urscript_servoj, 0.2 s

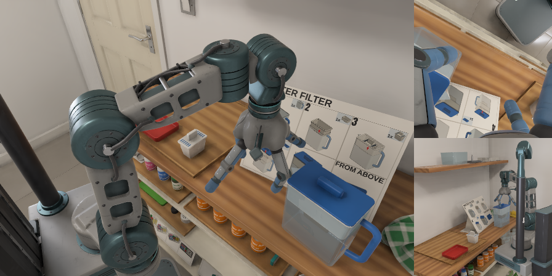R joints 73 -67 -2 90 3 93 -101, 416 -193 257, 0 0 -100, -4 100 0, 102, tips 0 -59 158, 124 0 138, 0 62 158, -124 0 138. Torso joints 573. Base. Camera 118 -559 749, 33 69 -65, 88 -47 -5
servoj([1.2669, -1.1657, -0.0425, 1.5639, 0.0589, 1.6225, -1.7705])
rq_move(93)
set_thumb([0.000, -0.059, 0.158])
set_index([0.124, 0.000, 0.138])
set_middle([0.000, 0.062, 0.158])
set_ring([-0.124, 0.000, 0.138])
set_torso([0.573])
set_base([0.000, 0.000, 0.0000])

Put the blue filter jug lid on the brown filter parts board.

servoj([1.2173, -1.0136, 0.1057, 1.3567, -0.0101, 1.6786, -1.8512])
rq_move(126)
set_thumb([0.000, -0.047, 0.158])
set_index([0.123, 0.000, 0.139])
set_middle([0.000, 0.051, 0.158])
set_ring([-0.123, 0.000, 0.139])
set_base([0.000, 0.000, 0.0005])
